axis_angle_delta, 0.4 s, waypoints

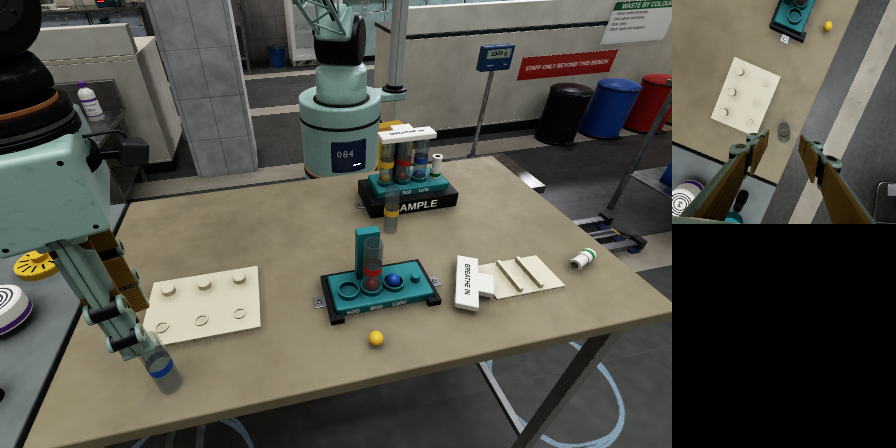R 912 -466 1020, 0 0 -100, 97 26 0, 60. Base. Camera 1230 -269 1369, -77 15 -61, 21 98 -2

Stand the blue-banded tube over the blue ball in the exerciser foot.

position: 0.0 -0.1 -8.8; rotation: 0.16 -0.99 -0.05 0.2
base: 0.0 0.0 0.0
